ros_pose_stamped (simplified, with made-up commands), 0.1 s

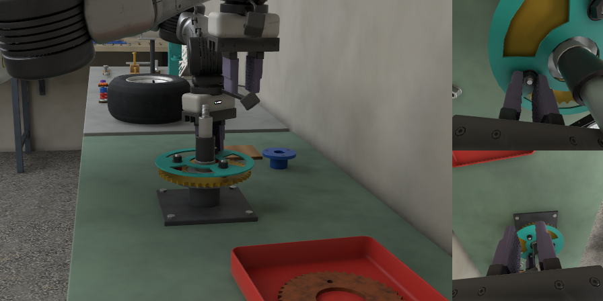R 504 -334 271, 0 0 -100, -97 -23 0, 23. L 470 -82 109, 5 -5 -100, -79 -61 -1, 16. Base. Camera 419 -1238 418, 7 96 -27, 100 -6 3
right_pose: {position: {x: 0.5041, y: -0.3344, z: 0.2712}, orientation: {x: 0.786, y: -0.618, z: 0.002, w: 0.001}}
right_gripper: {position: 0.0225}
left_pose: {position: {x: 0.4700, y: -0.0819, z: 0.1086}, orientation: {x: 0.896, y: -0.442, z: 0.034, w: 0.012}}
left_gripper: {position: 0.0162}
base: {forward: 0.0000, left: 0.0000, turn_left: 0.000}

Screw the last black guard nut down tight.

left_pose: {position: {x: 0.4699, y: -0.0818, z: 0.1087}, orientation: {x: 0.896, y: -0.444, z: 0.033, w: 0.012}}
left_gripper: {position: 0.0055}
base: {forward: 0.0000, left: 0.0002, turn_left: 0.000}
